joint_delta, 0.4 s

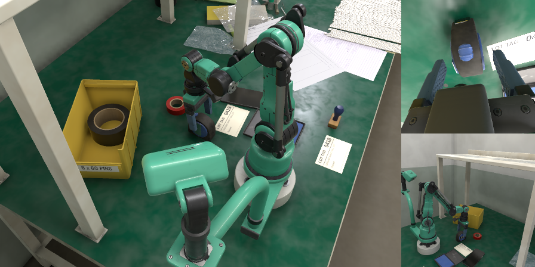R joints 18 9 143 -2 98 -12, 215 -73 63, -14 1 -99, -9 -100 0, 62. Camera -95 508 766, 31 -57 -76, -88 -48 0

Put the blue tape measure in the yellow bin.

R500570592500500500460
